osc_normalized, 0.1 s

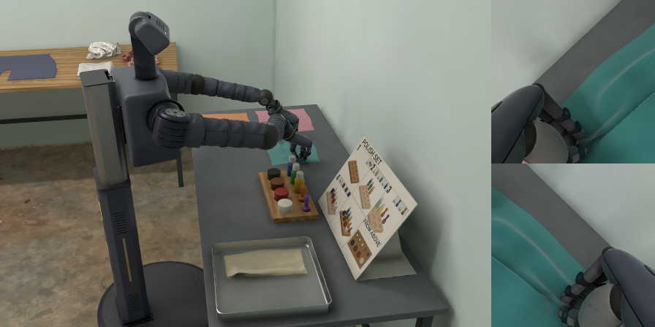R 664 39 15, 8 -2 -100, 99 -10 8, 0, tips 16 28 123, 21 43 123, 5 41 122, -10 41 57, -21 40 52. L 710 237 16, 7 -2 -100, -94 34 -8, 0, tips 16 -28 123, 21 -43 123, 5 -39 121, -10 -42 57, -22 -42 51. Base. Camera -227 -1595 1070, 31 80 -50, 93 -37 -1

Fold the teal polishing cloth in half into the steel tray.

[0.001, 0.000, 0.008, 0.000, 0.000, 0.000, 1.00, 0.000, 0.000, 0.000, 0.000, 0.000, 0.000, 0.000, 0.000, 0.000, 0.000, 0.000, 0.000, 0.000, 0.000, 0.000, -0.002, 0.004, 0.008, 0.000, 0.000, 0.000, 1.00, 0.000, 0.000, 0.000, 0.000, 0.000, 0.000, 0.000, 0.000, 0.000, 0.000, 0.000, 0.000, 0.000, 0.000, 0.000, 0.000, 0.000, 0.000]
